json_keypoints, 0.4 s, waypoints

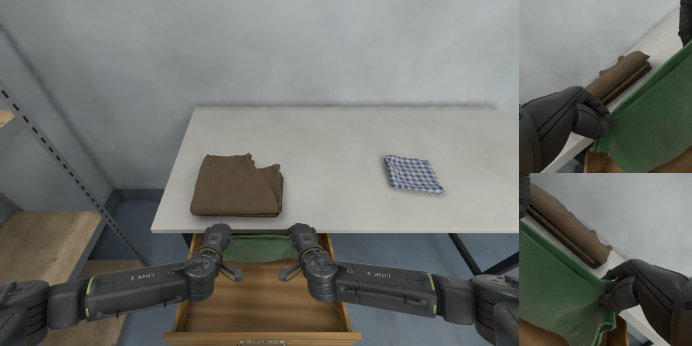R 481 -100 818, 40 9 -91, 91 5 41, 0, tips 10 36 103, 23 47 105, 2 51 107, -11 42 103, -24 42 92. L 480 94 819, 40 -10 -91, -91 6 -41, 1, tips 13 -34 104, 16 -47 105, 3 -47 105, -11 -42 103, -23 -43 92. Base. Head 0 46. Camera 134 0 1453, 70 0 -72, 0 -100 0
{"right": {"points": [432.8, -111.2, 927.2, 471.4, -100.4, 813.6, 490.0, -99.3, 821.9], "thumb": [10.1, 35.9, 103.1], "index": [23.3, 46.9, 105.4], "middle": [2.1, 50.8, 106.8], "ring": [-11.0, 41.6, 102.9], "little": [-23.6, 42.5, 91.7]}, "left": {"points": [431.9, 105.9, 927.9, 470.3, 94.7, 814.2, 489.5, 93.5, 822.8], "thumb": [13.4, -33.7, 103.6], "index": [16.5, -47.4, 105.5], "middle": [3.5, -47.3, 105.1], "ring": [-10.8, -41.6, 102.7], "little": [-23.1, -43.1, 91.9]}, "base": [0.0, 0.0, 0.000], "head": [0.001, 0.798]}

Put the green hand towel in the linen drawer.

{"right": {"points": [383.2, -107.4, 874.0, 401.5, -101.7, 755.2, 420.9, -100.3, 759.9], "thumb": [16.5, 63.0, 88.1], "index": [16.6, 31.3, 98.1], "middle": [3.8, 37.2, 100.4], "ring": [-10.0, 41.0, 102.5], "little": [-23.6, 42.4, 91.7]}, "left": {"points": [381.9, 102.4, 874.5, 400.0, 96.2, 755.6, 419.4, 94.8, 760.3], "thumb": [17.1, -61.9, 88.1], "index": [16.5, -30.0, 97.9], "middle": [3.7, -38.9, 100.8], "ring": [-10.6, -41.8, 102.3], "little": [-23.2, -43.0, 91.9]}, "base": [0.0, -0.1, 0.000]}
